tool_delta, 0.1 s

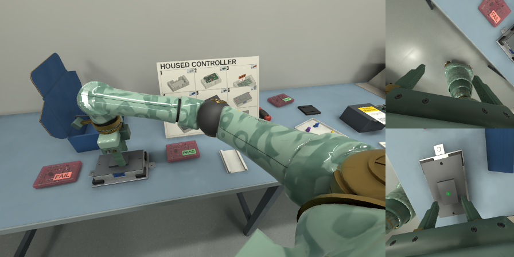R -227 420 345, 1 100 0, -19 0 98, 52. L -416 253 46, 0 100 0, 78 0 63, 110. Base. Head -39 41. Camera 495, 0 66 75, 100 0 0

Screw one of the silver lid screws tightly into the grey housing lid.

R457500488500500494495 L500501500500500500500 B500500500 E500500
